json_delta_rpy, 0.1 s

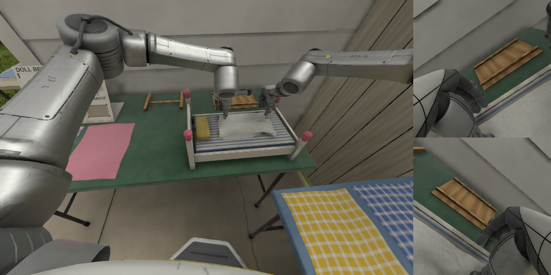R 723 -203 142, 4 -3 -100, 98 18 3, 43, tips 14 21 134, 25 80 135, 6 81 135, -12 81 131. L 679 -17 144, 4 -6 -100, -98 -19 -3, 43, tips 14 -21 134, 25 -80 135, 7 -80 135, -12 -81 131. Base. Head 6 48. Camera 135 7 568, 66 7 -75, 11 -99 0

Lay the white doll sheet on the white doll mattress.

{"right": {"position": {"x": 0.0, "y": 0.1, "z": 6.2}}, "left": {"position": {"x": 0.1, "y": 0.1, "z": 5.9}}}
